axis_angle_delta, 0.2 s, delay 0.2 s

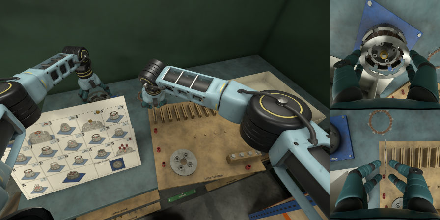R 565 141 164, 36 13 -92, 34 -94 0, 15, tips 19 -15 131, 19 16 131, -19 16 131, -19 -15 131. L 591 428 114, -1 -2 -100, 81 -58 1, 99, tips 19 58 132, 19 -58 132, -19 -59 132, -19 58 132. Base. Head 10 50. Camera 131 17 644, 64 11 -76, 17 -98 0

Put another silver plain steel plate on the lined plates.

right position: 0.0 0.0 0.0; gripper: 1.5; thumb: 0.0 0.0 0.0; index: 0.0 0.1 0.0; middle: 0.0 0.0 0.0; ring: 0.0 0.0 0.0
left position: 0.0 0.6 -0.7; rotation: 0.96 -0.26 -0.06 1.2; gripper: 8.4; thumb: -0.1 -1.1 0.2; index: 0.1 1.5 0.3; middle: 0.1 1.8 0.3; ring: 0.1 -1.6 0.2
base: 0.0 0.0 0.0
